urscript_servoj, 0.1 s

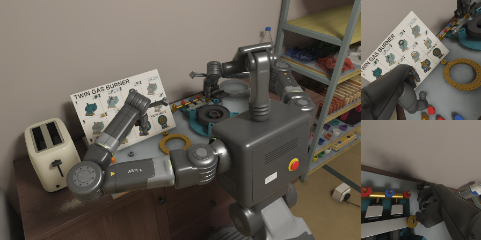R joints 99 39 -86 96 53 -91 85, 604 -208 85, 0 0 -100, 87 -50 0, 26, tips 12 30 123, 24 71 126, 6 71 126, -10 41 66, -21 39 60. L joints 107 75 -75 132 82 -78 44, 422 251 168, 0 0 -100, -97 26 0, 16, tips 17 -25 107, 18 -69 107, 7 -43 74, -10 -40 66, -22 -39 59. Torso joints 187. Base. Camera -426 557 847, 71 -40 -59, -52 -85 -5
servoj([1.7280, 0.6776, -1.4990, 1.6761, 0.9282, -1.5922, 1.4905]) # right
rq_move(185) # right
set_thumb([0.012, 0.030, 0.123]) # right
set_index([0.024, 0.071, 0.126]) # right
set_middle([0.006, 0.071, 0.126]) # right
set_ring([-0.010, 0.041, 0.066]) # right
set_little([-0.021, 0.039, 0.060]) # right
servoj([1.8659, 1.3032, -1.3059, 2.2978, 1.4236, -1.3620, 0.7620]) # left
rq_move(214) # left
set_thumb([0.017, -0.025, 0.107]) # left
set_index([0.018, -0.069, 0.107]) # left
set_middle([0.007, -0.043, 0.074]) # left
set_ring([-0.010, -0.040, 0.066]) # left
set_little([-0.022, -0.039, 0.059]) # left
set_torso([0.187])
set_base([0.000, 0.000, 0.0000])

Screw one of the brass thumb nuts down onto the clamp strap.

servoj([1.7238, 0.6895, -1.4984, 1.7103, 0.9296, -1.6041, 1.5041]) # right
rq_move(143) # right
set_thumb([0.011, 0.014, 0.125]) # right
set_middle([0.006, 0.072, 0.126]) # right
set_ring([-0.010, 0.041, 0.065]) # right
set_little([-0.021, 0.039, 0.059]) # right
servoj([1.8660, 1.3041, -1.3057, 2.2976, 1.4240, -1.3618, 0.7612]) # left
rq_move(212) # left
set_ring([-0.010, -0.039, 0.066]) # left
set_little([-0.021, -0.039, 0.059]) # left
set_base([0.000, 0.000, 0.0003])
